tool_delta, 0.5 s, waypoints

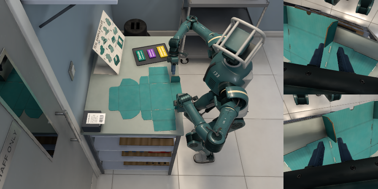R 205 1342 1147, 2 91 -41, 5 -41 -91, 32. L 219 1341 861, -3 91 41, 4 41 -91, 32. Base. Camera 1438, -1 82 58, 100 1 0

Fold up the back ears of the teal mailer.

R440399483525501500500 L440601484475500500500 B500500500
